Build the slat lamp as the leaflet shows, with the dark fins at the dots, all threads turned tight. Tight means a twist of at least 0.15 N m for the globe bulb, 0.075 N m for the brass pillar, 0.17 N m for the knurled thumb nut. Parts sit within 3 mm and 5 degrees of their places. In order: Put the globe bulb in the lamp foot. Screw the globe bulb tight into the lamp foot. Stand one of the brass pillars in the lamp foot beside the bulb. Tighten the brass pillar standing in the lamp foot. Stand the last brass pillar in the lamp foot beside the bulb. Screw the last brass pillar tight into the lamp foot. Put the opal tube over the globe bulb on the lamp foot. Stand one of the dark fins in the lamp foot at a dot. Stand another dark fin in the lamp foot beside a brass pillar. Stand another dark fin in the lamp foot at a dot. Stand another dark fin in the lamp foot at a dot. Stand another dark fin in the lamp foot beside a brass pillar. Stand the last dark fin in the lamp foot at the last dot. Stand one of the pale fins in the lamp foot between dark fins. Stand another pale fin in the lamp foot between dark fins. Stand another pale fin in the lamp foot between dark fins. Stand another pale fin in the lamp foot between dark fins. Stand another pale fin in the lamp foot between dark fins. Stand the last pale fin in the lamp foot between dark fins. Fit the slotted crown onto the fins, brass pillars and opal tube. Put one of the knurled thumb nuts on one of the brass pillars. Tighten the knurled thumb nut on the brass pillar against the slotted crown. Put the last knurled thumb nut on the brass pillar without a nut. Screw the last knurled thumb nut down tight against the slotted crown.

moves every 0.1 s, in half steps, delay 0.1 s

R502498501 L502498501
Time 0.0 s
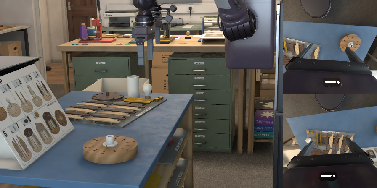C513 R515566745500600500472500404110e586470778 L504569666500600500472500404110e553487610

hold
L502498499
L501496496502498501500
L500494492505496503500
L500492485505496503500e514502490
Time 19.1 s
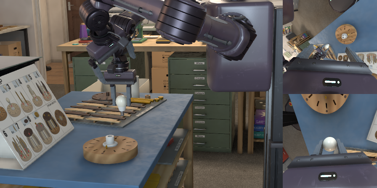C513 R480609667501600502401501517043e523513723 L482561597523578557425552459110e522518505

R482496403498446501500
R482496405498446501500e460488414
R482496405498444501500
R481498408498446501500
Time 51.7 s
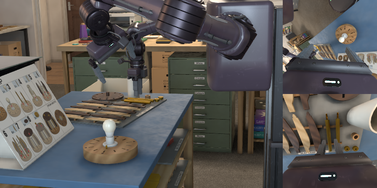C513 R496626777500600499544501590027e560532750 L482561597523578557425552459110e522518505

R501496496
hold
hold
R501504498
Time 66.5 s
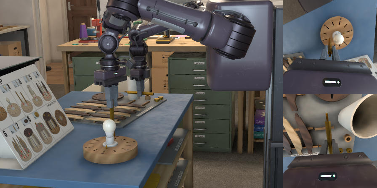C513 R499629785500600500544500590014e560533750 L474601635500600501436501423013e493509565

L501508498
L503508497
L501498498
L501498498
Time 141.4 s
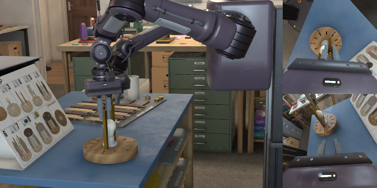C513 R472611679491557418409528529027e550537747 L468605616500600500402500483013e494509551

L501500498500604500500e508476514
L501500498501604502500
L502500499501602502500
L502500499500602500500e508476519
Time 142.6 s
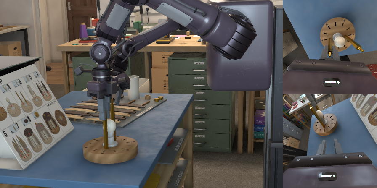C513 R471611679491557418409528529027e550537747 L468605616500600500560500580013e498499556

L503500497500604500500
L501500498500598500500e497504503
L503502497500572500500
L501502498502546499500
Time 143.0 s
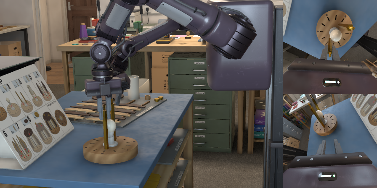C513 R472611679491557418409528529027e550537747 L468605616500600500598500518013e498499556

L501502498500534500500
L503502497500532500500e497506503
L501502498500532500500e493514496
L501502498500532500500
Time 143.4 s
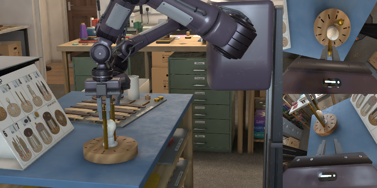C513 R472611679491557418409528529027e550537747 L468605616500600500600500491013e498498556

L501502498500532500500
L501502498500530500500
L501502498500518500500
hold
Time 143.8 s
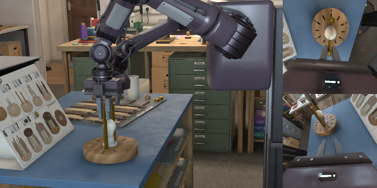C513 R472611679491557418409528529027e550537747 L468606616500600500595500469014e498498557

L501502498500502500500
hold
L501500498
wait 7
L501498498500500500510
hold
hold
hold
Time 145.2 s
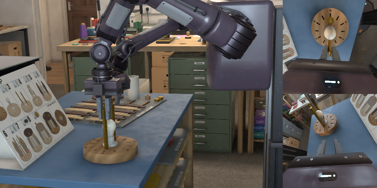C513 R471611679491557418409528529027e550537747 L468606616500600500595500468014e499498557

hold
R502496493 L503498497
R500494487502502499500 L503494497
R496490474503506497500 L503484497
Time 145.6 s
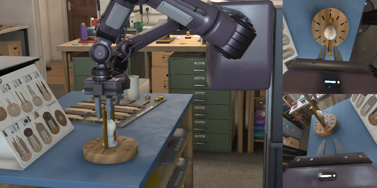C513 R471611678491557418409528529027e550537747 L468605616500600500595500468024e499498557

R493482456503510495500 L503470497
R491476442504512493500 L501460498
R488474433505514490500 L501456498
R486472431505514490500 L500458500500494500500
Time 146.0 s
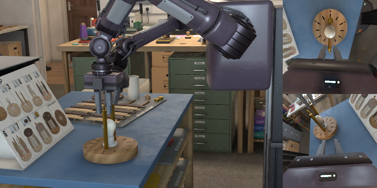C513 R470608670488559420412531536027e549537747 L468600616500600500595500468024e501495556

R487474433506514492500 L497464503502484499500
R489476443505514494500 L490476509502468499500
R492480452503512495500 L483488513500452500500
R496486466503508495500 L478500519500438500500
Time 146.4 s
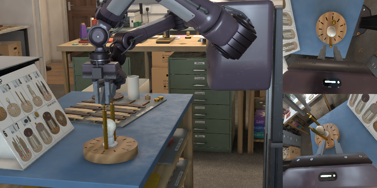C513 R467602656484564425419535547027e543536744 L467592617500600501598500481024e502493555

R498492480 L475508522502428499500
R501494489500502500500 L473516521502422501500
L471522523503420503500
R503498497 L473524522503420503500
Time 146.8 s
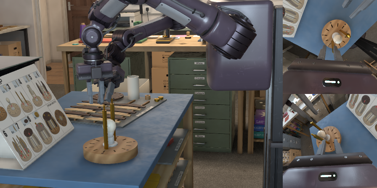C513 R466600651482565426421536550027e541536743 L461594622500600501594500534024e498499559

L473526521502420501500
L475528520501426502500e483536534
L477526515501436502500e487530535
L484518511501452502500
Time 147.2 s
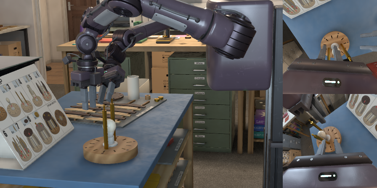C513 R466600651482565426422536550027e541536743 L454600627498600502558500581024e493507564

L491510505500472500500
L496502501500488500500
hold
hold
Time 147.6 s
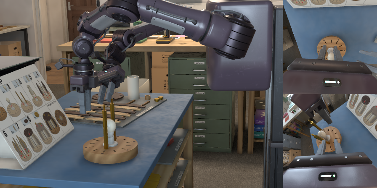C513 R466600651482565426421536550027e541536743 L451603629497600501536500593024e492510568

B500499500
B499494498
B498485496
B497475494
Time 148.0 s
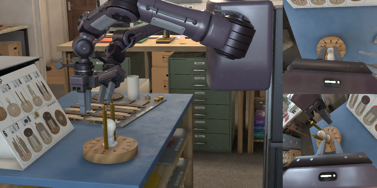C513 R466600651482565426422536551027e542536744 L452603630497600501536500593024e492510569

B495466491
B494459489
B493453487
B492448486
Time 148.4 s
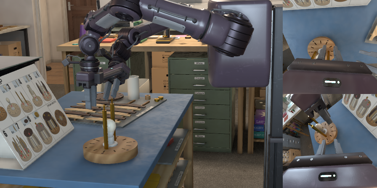C513 R471600669480565427423536553027e549536759 L456603647497600501539500592024e495510585

L501500498500498500500 B491445486
B492443485
B492444485
B492447486
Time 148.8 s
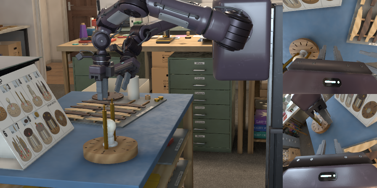C513 R480600697477565427425536556027e562536784 L464603677497600501542500591024e500511613

B493451487
B494456488
B495463490
B496471492
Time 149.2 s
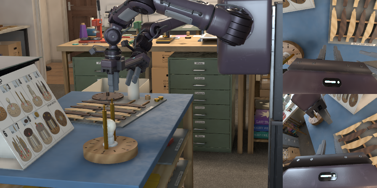C513 R490600724474564428428536559027e575536807 L473603704497600501546500589024e506511638

B497481495
B498491498
B500495499
B502491497
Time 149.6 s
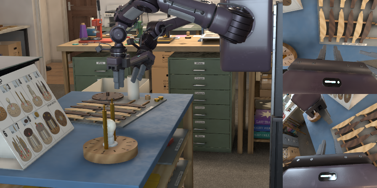C513 R494600735473564429429536560027e580536816 L477603715497600501547501588024e509511648

B503481495
B504471492
L508498512 B505462490
B505455488
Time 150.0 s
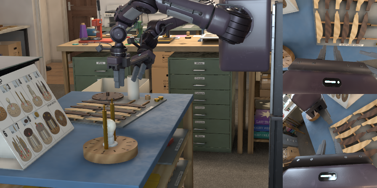C513 R495600742472565430430536561027e583536824 L477603722498600502549500587024e509511658

B506450487
B507447486
B507445485
B507444485
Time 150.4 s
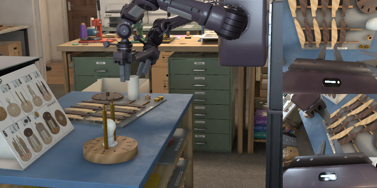C513 R501600770469565430432536564027e592536847 L483603751497600501552500585024e511511683

B507444485
B506447486
B506451487
B506457488
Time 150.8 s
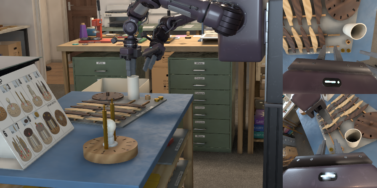C513 R508600800466565432435536567027e603536872 L489603782497600501556500583024e515511712

B505465490
B503473493
B502482496
B501492498
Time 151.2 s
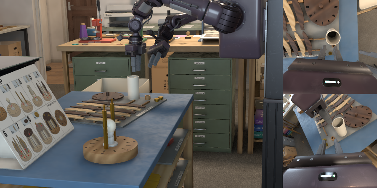C513 R514600819463565433437536569027e611536888 L495603802497600501559500581024e518511731

hold
hold
hold
hold
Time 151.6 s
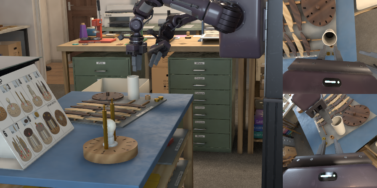C513 R515600821463565433437536569027e611536890 L495603803497600502559500581024e518510733

hold
hold
hold
hold
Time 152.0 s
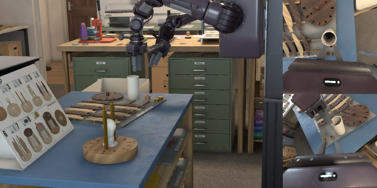C513 R515600821463565433437536569027e612536890 L495603804497600501559500581024e518511734

hold
L496502501500500500540
L492506507499500498540
L484510511499500496540
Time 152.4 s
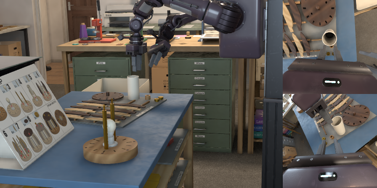C513 R515600821463565433437536569027e612536890 L495603804498600501559500581024e518511734

L479514514499500496540
L483512511499500498534
L491506505
hold
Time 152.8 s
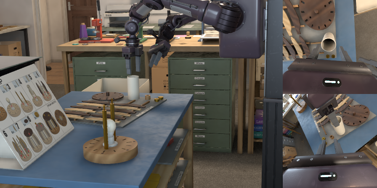C513 R515600821463565433438536569027e612536890 L491606807500600500559499581064e519514740

hold
L501498498
hold
hold
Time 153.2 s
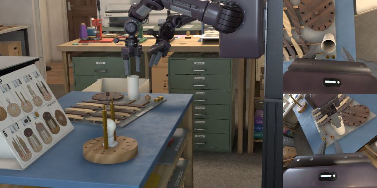C513 R515600821463565433437536569027e612536890 L490606808500600501559499581076e520514741

hold
hold
L502504493
L502510493
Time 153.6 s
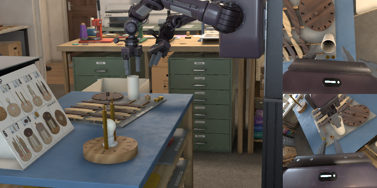C513 R515600821463565433437536569027e612536890 L490606808500600501559500581076e520514741

L502524491
L502534491498502501500
L502538491
L501534496500500500500
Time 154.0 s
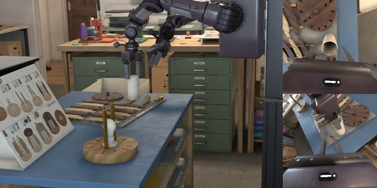C513 R515600821463565433437536569027e612536890 L490612806500600500560500580076e519517741

L501524496
L501510496502500499474
L503504495
L503500497
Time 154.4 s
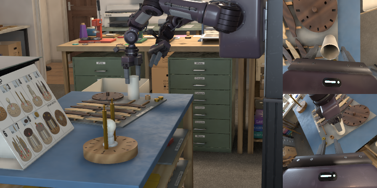C513 R515600821463565433437536569027e612536890 L490617806500600500559500580076e518520741

hold
hold
hold
hold
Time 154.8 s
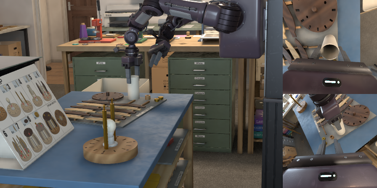C513 R515600821463565433438536569027e612536890 L490617806500600500559500580056e518520741

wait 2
L501492496
L501484496500498500500
L499468490501492502500
L494452481501482502500
L487438469502468499500
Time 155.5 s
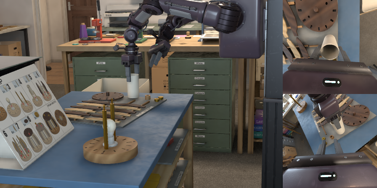C513 R515600821463565433437536569027e612536890 L490614806500600500557500582056e518518740

L482434459502458499500
L478430452502450499500e502464464
L477428449502444499500e506458463
L477428449502444499500e508458464
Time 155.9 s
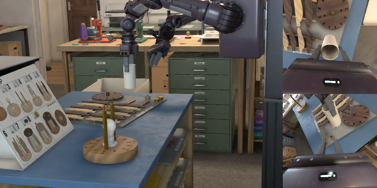C513 R515600821463565433437536569027e612536890 L485600798499600502529499596056e517511731

L477430449502444499500e512458469
L477430449502444499500e517456472
L477428449502444499500e522456475
L477430449502446499500e520462477
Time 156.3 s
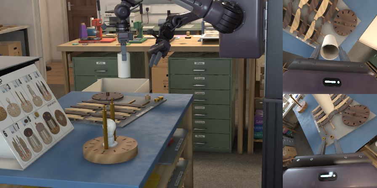C513 R515600821463565433437536569027e612536890 L480584787499600503486497599056e520501721

L478432452502448499500e520468482
L482442459502454499500e519472488
L486456467502464499500e513482494
L491472478500478500500
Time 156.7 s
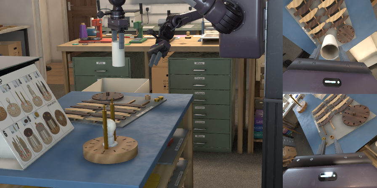C513 R515600821463565433437536569027e612536890 L475569777498600504449495586056e525493715

L497486488500490500500
L501494496
hold
hold
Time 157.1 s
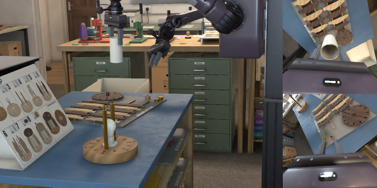C513 R515600821463565433438536569027e612536890 L473565774497600504440495580056e526491714

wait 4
L504500499
hold
hold
hold
B500503503
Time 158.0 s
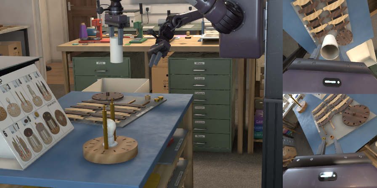C513 R515600821463565433437536569027e612536890 L473566774497600504440495580056e526491714

L501498498 B499511511
B498522523
B496533536
B495542546
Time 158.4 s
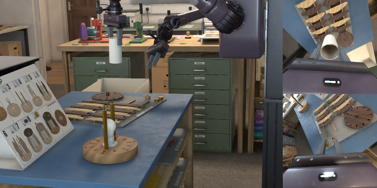C513 R512600814465564432435536567027e606536885 L472565766497600503437495578056e526491706

B493550554
B492556560
B492560564
B492561566
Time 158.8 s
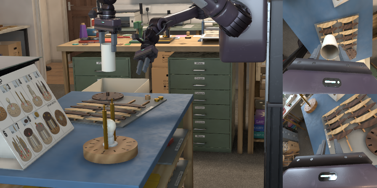C513 R499600772477565427425536556027e580536860 L467566718497600504425495566056e531491669

B491559565
B492556562
B493551556
B494544548
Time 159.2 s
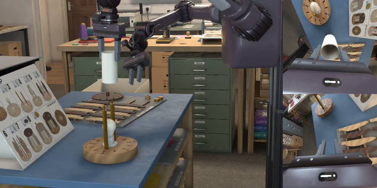C513 R493600721492565424415536539027e556536823 L473566662496600503414495550056e545491627

B496535538
B498525527
B499514515
B502503504
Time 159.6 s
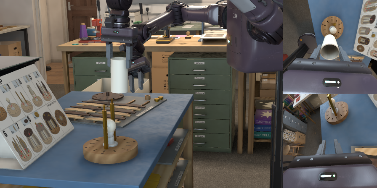C513 R495600688501565424411536529027e544536798 L482566627495600503408494539056e557491603

B510495499
B521490499
B528488500
B530488500
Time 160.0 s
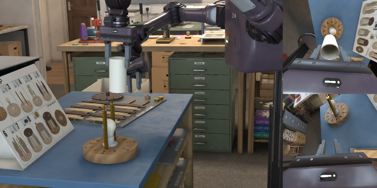C513 R491600690502565424411536528027e539536798 L479565628495600502408494539056e553491603

B525491500
B514495500
hold
hold
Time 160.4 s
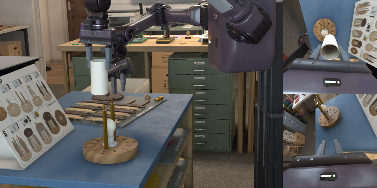C513 R477601692503565424411537528027e528536801 L465567631496600502408496539056e543491605

hold
L498504499500498500500
hold
L494504500
